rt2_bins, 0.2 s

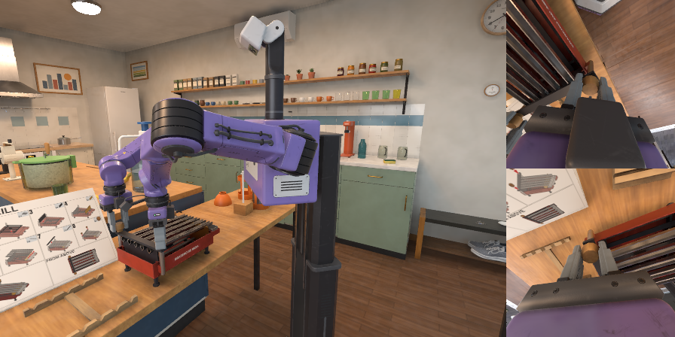R 592 -93 159, 0 0 -100, -83 -56 0, 31. L 429 65 159, 0 0 -100, -8 100 0, 31. Base. Camera 295 850 540, -19 -96 -20, -98 20 -1

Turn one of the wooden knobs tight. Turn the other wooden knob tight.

0 128 128 128 130 128 44 187 128 128 128 128 128 41 187 128 128 128
